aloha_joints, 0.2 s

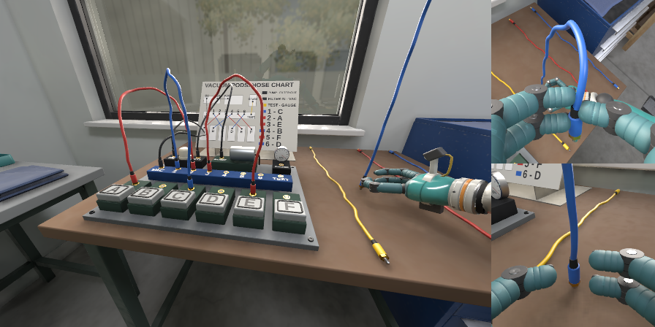R joints 15 43 -8 91 -101 20 -129, 587 -331 45, 89 38 -26, 40 -92 3, 25, tips 0 -22 129, 12 20 130, -12 20 130. L joints 112 11 -35 60 -102 81 -72, 491 -234 457, 25 -66 -71, -84 -51 18, 2, tips 0 12 130, 12 -6 132, -12 -8 130. Torso joints 481. Base. Head 0 23. Camera 201 0 251, 92 0 -39, 0 -100 0
[1.947, 0.190, -0.618, 1.049, -1.782, 1.422, -1.263, 0.02, 0.000, 0.012, 0.130, 0.012, -0.006, 0.132, -0.012, -0.008, 0.130, 0.263, 0.753, -0.137, 1.587, -1.754, 0.350, -2.258, 0.20, 0.000, -0.022, 0.129, 0.012, 0.020, 0.130, -0.012, 0.020, 0.130, 0.481, 0.000, 0.000, 0.000, 0.000, 0.403]

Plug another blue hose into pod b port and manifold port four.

[1.946, 0.191, -0.617, 1.050, -1.782, 1.421, -1.263, 0.00, 0.000, 0.002, 0.123, 0.012, 0.005, 0.125, -0.012, -0.001, 0.126, 0.311, 0.733, -0.161, 1.534, -1.758, 0.348, -2.273, 0.20, 0.000, -0.022, 0.130, 0.012, 0.021, 0.131, -0.012, 0.021, 0.130, 0.481, 0.000, 0.000, 0.000, 0.000, 0.402]
